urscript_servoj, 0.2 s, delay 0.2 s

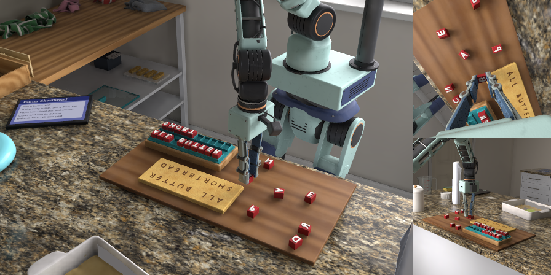R joints 12 42 44 98 -36 54 -46, 515 171 72, 1 0 -100, 100 4 1, 23. Torso joints 416. Base. Camera 1244 753 785, -59 -59 -55, -70 72 -2
servoj([0.2124, 0.7339, 0.7742, 1.7132, -0.6239, 0.9489, -0.8033])
rq_move(212)
set_torso([0.416])
set_base([0.000, 0.000, 0.0000])

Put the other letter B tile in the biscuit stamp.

servoj([0.5713, 0.5828, 0.9026, 1.8777, -0.5551, 0.9553, -1.1151])
rq_move(223)
